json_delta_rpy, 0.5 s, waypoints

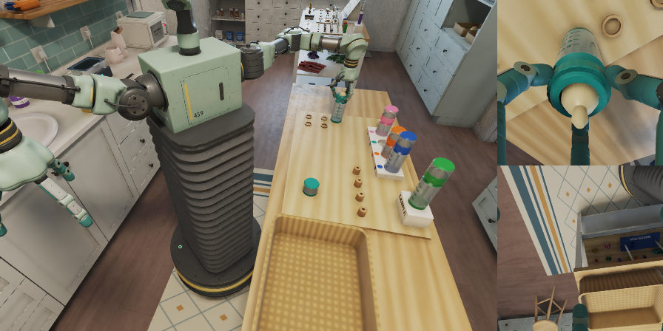R 321 -468 393, 0 0 -100, 0 100 0, 142, tips 0 -82 147, 71 41 147, -71 41 147. L 139 714 155, 0 0 -100, -80 -60 0, 51, tips 0 33 146, 30 -17 146, -29 -17 146. Base. Camera 787 -364 780, -58 45 -68, 61 79 0

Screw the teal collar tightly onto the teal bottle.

{"right": {"position": {"x": -0.5, "y": -0.6, "z": -0.1}, "rotation": {"roll": 0.0, "pitch": -0.1, "yaw": 0.0}}, "left": {"position": {"x": 0.7, "y": -0.1, "z": -5.5}, "rotation": {"roll": 0.1, "pitch": -0.4, "yaw": -40.9}, "grip": 0.26, "thumb": {"thumb_x": 0.0, "thumb_y": -21.0, "thumb_z": -8.6}, "index": {"index_x": -26.0, "index_y": 15.2, "index_z": -12.8}, "middle": {"middle_x": 26.0, "middle_y": 15.2, "middle_z": -12.7}}, "base": {"forward": -0.1, "left": 0.1, "turn_left": 0.0}}
